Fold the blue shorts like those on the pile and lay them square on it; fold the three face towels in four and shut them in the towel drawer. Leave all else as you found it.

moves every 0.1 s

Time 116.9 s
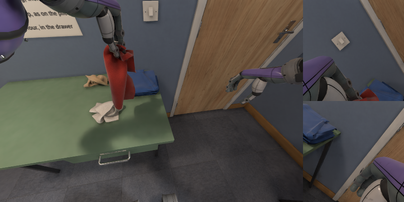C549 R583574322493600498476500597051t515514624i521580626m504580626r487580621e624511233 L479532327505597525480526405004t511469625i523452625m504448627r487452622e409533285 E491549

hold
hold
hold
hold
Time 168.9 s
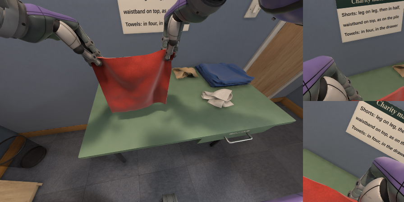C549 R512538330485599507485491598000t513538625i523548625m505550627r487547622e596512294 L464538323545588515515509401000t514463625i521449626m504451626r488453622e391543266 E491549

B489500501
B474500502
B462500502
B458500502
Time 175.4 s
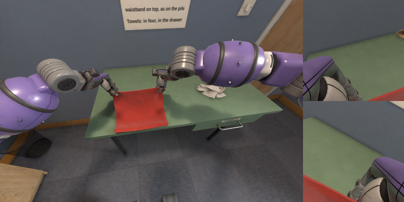C549 R511589349486599498486500599000t513538625i523548625m505550627r487547622e593537299 L460587341542591505514499401000t514463625i521449626m504451626r488453622e394565260 E491549

R499501510 L494500510
R498501510 L494501510
R498501508 L496501508
R499500506 L497500505
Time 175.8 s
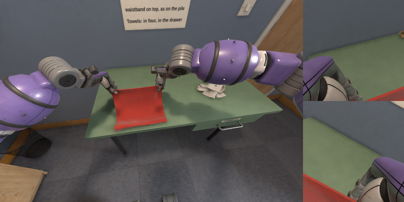C549 R510590352486599498486500599000t513538625i523548625m505550627r487547622e591537301 L458587345542591505514500401000t514463625i521449626m504451626r488453622e395564261 E491549

L498500503
R501500501
hold
hold
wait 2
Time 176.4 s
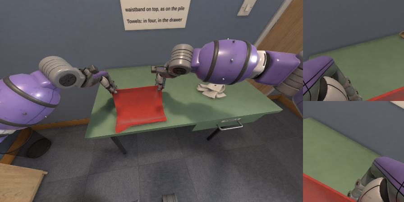C549 R510590353486599498486500599000t513538625i523548625m505550627r487547622e591537301 L457587346542591506514500401000t514463625i521449626m504451626r488453622e395564261 E491549

R500500503 L499500502
R500500506 L499500504
R499501508 L499501507
R498501510e496496503 L498501510
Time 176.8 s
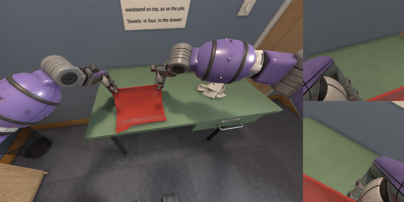C549 R510590356486599498486500599000t513538625i523548625m505550627r487547622e590537301 L457588348542591506514500401000t514463625i521449626m504451626r488453622e395564262 E491549

R498501511e495498503 L498501511
R499501512e495500503 L498501510
R499501511 L498500510
R498501511 L498501510
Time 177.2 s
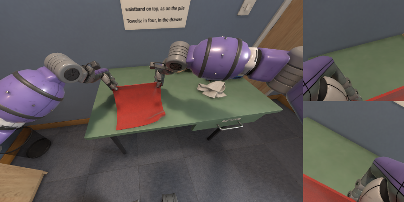C549 R509590361486599498486500599000t513538625i523548625m505550627r487547622e587536303 L456588352542591506514500401000t514463625i521449626m504451626r488453622e397564265 E491549

R499500509 L498500508
R500500506 L499501506
R500500503
hold
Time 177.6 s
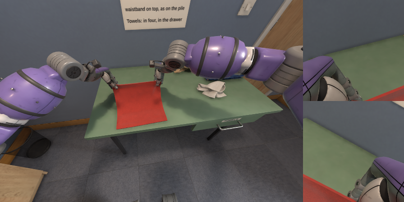C549 R509590363486599498486500599000t513538625i523548625m505550627r487547622e586537304 L456588355542591506514500401000t514463625i521449626m504451626r488453622e399564267 E491549

hold
hold
R501501496502500500500 L500501496502500501500
R502502492504500501500 L501503491505500501500
R503503487506500501500 L501505485507500501500e490503483
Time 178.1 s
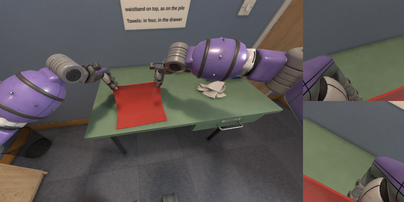C549 R509591361486599501486497599000t513538625i523548625m505550627r487547622e588537303 L456589353541591509514503401000t514463625i521449626m504451626r488453622e397565264 E491549

R503505483508500501500 L502506481508500502500
R503506481509500501500 L503508480508500503500
R503507481509500501500 L503508481508500502500
R503507481508500502500 L503509480508500502500
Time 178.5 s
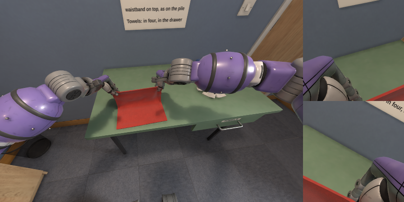C549 R510593354484598514486483598000t513538625i523548625m505550627r487547622e593541299 L457592345538590520514516402000t514463625i521449626m504451626r488453622e393568256 E491549

R503508482508500502500 L503509480508500502500
R503509482508500501500 L503509481508499502500
R503509482507500501500e507508493 L503509482508499503500
R503509483507499501500 L503510482507500503500
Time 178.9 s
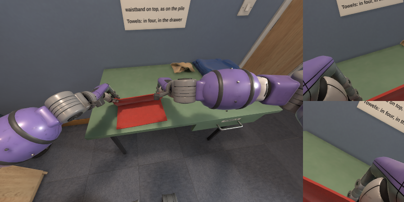C549 R511597347482595526487472595000t513538625i523548625m505550627r487547622e597546295 L459596337534588532514528405000t514463625i521449626m504451626r488453622e391572247 E491549

R503510483507499501500 L503511482507500502500
R503511483507500501500 L503511482507500502500
R503512483507500501500 L503511482507499503500
R503511484507500501500 L503512482506499503500e500507483
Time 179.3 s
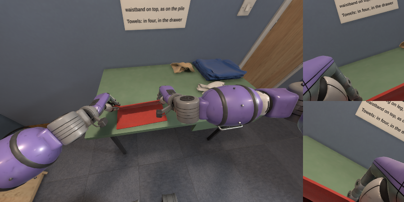C549 R512601339481591536487461591000t513538625i523548625m505550627r487547622e599552292 L460600330531586541513539409000t514463625i521448626m504451626r488453622e391576238 E491549

R503511484507500501500 L503512483506500502500
R502512483506500501500 L503513483506500502500
R502512484506500501500e501511495 L503512483506499503500
R502513485506500501500 L503512484506499503500
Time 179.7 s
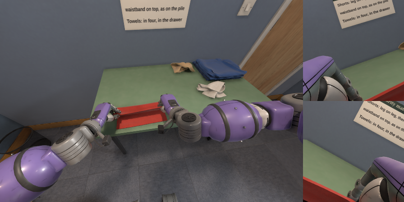C549 R513606333480587545487452587000t513538625i523548625m505550627r487547622e600558289 L461605322528583549512548413000t514463625i521448626m504451626r488453622e392580230 E491549

R503513485506500501500 L503513484505499502500
R503514485506500501500 L503514484505499502500
R502514486505500501500 L503514485505499502500
R502511489504500501500 L502512488504499502500
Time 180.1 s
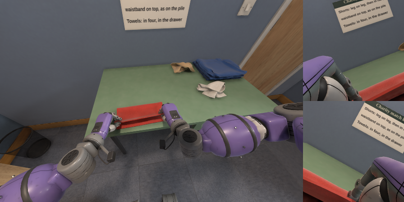C549 R514611326478582552488445583000t513538625i523548625m505550627r487547622e600564286 L462611316524579556512555417000t514463625i521448626m504451626r488453622e394584221 E491549

R501508492503500500500 L501509492503499502500
R501505495 L501504496
L500501498
R500500500
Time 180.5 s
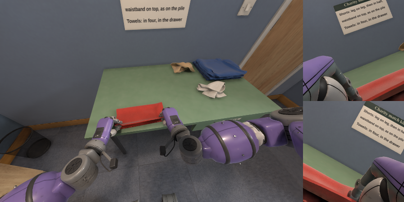C549 R515614324478581555488442581000t513538625i523548625m505550627r487547622e600566284 L463613313523578559512557419000t514463625i521448626m504451626r488453622e396585218 E491549

hold
Rm500492496 Lt503478492m500508497
Rt503513495i498497498m499499497r500506501 Lt502486495i499506498m500501498r499494501
R501499500t503497499i499510501m499510499r500513501 L499499500t502502498i500492500m500490499r499487501
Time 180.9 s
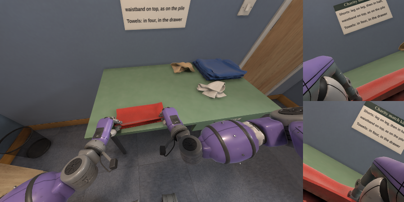C549 R514613324478581554488443581000t512538625i522549625m504551626r487550622e600566284 L462613313523578558512557419000t514463625i521448626m503450626r487450622e396585218 E491549

R501499499t502487499i500519501m500518499r500521500 Lt501512499i500484500m501480499r499479500
R500499499t503484500i499520501m501517500r500516500 L500498499t501515499i500482499m501481499r500483499
R500498499i499517499m500512499r501508499 Lt500514500i500485499r501490499
R500498499t500494500i499507499m500505500r500506499 L500499499t500506500i500494499m500495500r501494500
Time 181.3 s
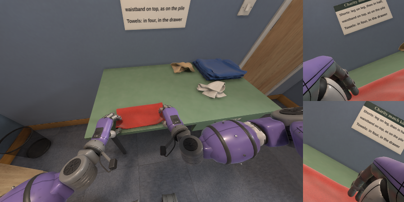C549 R515613324478581554488443581031t515523624i521570626m504570625r488567622e600566284 L462612313522578558512557419032t515477624i521430625m504430625r487432621e395585218 E491549

R500499499t500499500 L500499499i500499500
R500499499 L500499499r500498500
R500499499 L500499499t500499500
R501499499 L500498499
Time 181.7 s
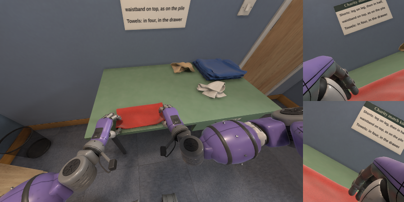C549 R515612323478581554488443581033t515523624i521571625m504571626r487571621e600566284 L462612313522578558512557419033t515477624i521430625m504429625r488429622e395584217 E491549

R501499499 L500498499
R500499499 L500499499
R500499500
hold
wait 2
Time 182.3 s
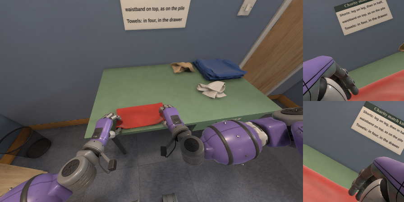C549 R515612323478581554488443581033t515523624i521571625m504571626r487571621e600565284 L462611312523578558512557419032t515477624i521430625m504429625r488429622e395584217 E491549

R504499494498500499500e503495500 L498499494498500500500
R508499490495501498500 L494498489495499501500
R513498492491501497500 L490497489490498502500e487484505
R515495497488501497500 L487496493487498502500e485481512
